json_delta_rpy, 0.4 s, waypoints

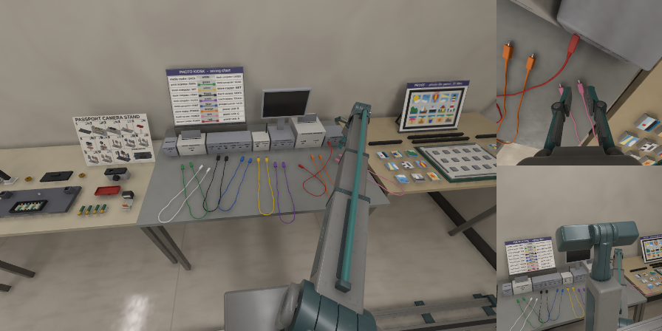R 819 -455 929, 3 1 -100, 47 -88 0, 26. Base. Camera 34 162 1659, 68 -7 -73, -10 -100 0

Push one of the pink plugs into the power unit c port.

{"arm": {"position": {"x": -17.8, "y": -15.2, "z": -2.2}, "rotation": {"roll": 0.0, "pitch": 0.0, "yaw": 10.3}}, "base": {"forward": 0.0, "left": -0.2, "turn_left": 0.0}}
